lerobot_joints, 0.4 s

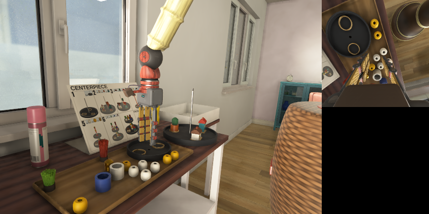R joints -7 26 39 86 -1 30 118, 587 69 121, -1 -1 -100, -94 35 0, 43. Torso joints 328. Base. Camera 197 611 361, 53 -83 -19, -84 -54 4
{"j1.pos": -7.1, "j2.pos": 25.6, "j3.pos": 38.8, "j4.pos": 85.8, "j5.pos": -0.6, "j6.pos": 29.8, "j7.pos": 118.2, "grip.pos": 32, "t1.pos": 327.8, "forward.pos": 0.0, "left.pos": 0.0, "turn_left.pos": 0.0}

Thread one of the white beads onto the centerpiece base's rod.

{"j1.pos": -9.5, "j2.pos": 31.1, "j3.pos": 40.0, "j4.pos": 82.4, "j5.pos": 0.7, "j6.pos": 26.5, "j7.pos": 121.2, "grip.pos": 32, "t1.pos": 327.8, "forward.pos": 0.0, "left.pos": 0.0, "turn_left.pos": 0.0}
